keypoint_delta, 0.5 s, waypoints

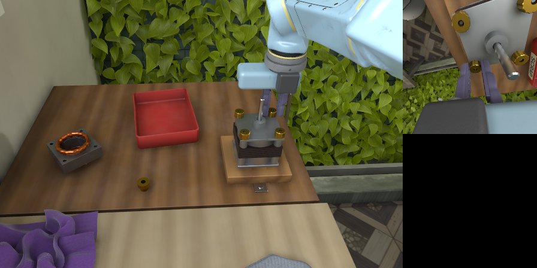R 144 358 515, 0 100 0, -100 0 -1, 16. Camera 463, 0 63 77, 100 -1 0

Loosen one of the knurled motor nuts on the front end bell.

R496500503478500512521500486
